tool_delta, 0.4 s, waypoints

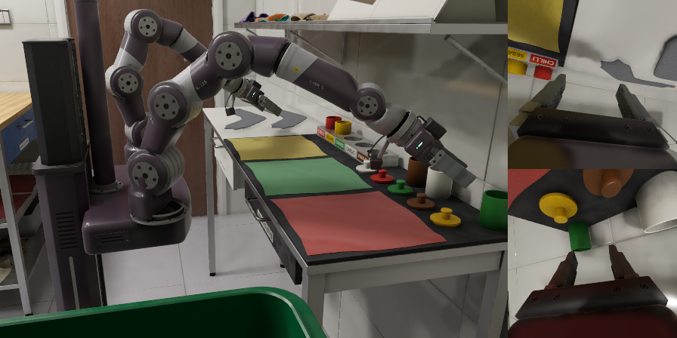R 394 267 797, 80 57 -18, 22 0 98, 59. L 53 274 1508, 72 58 39, -48 0 88, 94. Base. Camera 1208, 0 31 95, 100 0 0

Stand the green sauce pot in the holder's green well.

R496471517504499502500 L500500500500501499500 B500500500
